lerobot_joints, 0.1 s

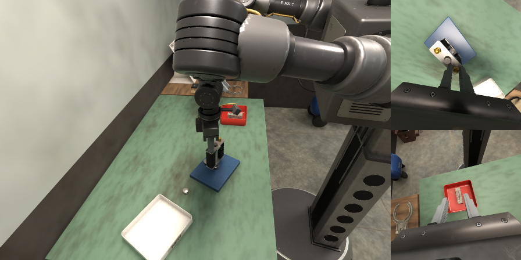R joints 106 -4 -146 69 -70 70 138, 483 -154 181, -64 -8 -77, -12 99 0, 36. L joints 112 32 -126 122 -60 3 -167, 448 243 155, 0 -1 -100, -32 95 -1, 17. Torso joints 763. Camera 299 743 640, 29 -73 -62, -94 -32 -7
{"right_j1.pos": 106.4, "right_j2.pos": -4.2, "right_j3.pos": -145.8, "right_j4.pos": 68.8, "right_j5.pos": -70.3, "right_j6.pos": 69.6, "right_j7.pos": 137.7, "right_grip.pos": 33, "left_j1.pos": 111.6, "left_j2.pos": 32.3, "left_j3.pos": -126.1, "left_j4.pos": 121.9, "left_j5.pos": -60.0, "left_j6.pos": 3.4, "left_j7.pos": -166.8, "left_grip.pos": 16, "t1.pos": 763.1}

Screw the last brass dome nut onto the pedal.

{"right_j1.pos": 106.4, "right_j2.pos": -4.2, "right_j3.pos": -145.8, "right_j4.pos": 68.9, "right_j5.pos": -70.3, "right_j6.pos": 69.6, "right_j7.pos": 137.7, "right_grip.pos": 33, "left_j1.pos": 111.9, "left_j2.pos": 32.2, "left_j3.pos": -126.2, "left_j4.pos": 122.1, "left_j5.pos": -59.9, "left_j6.pos": 3.5, "left_j7.pos": -150.7, "left_grip.pos": 16, "t1.pos": 762.8}
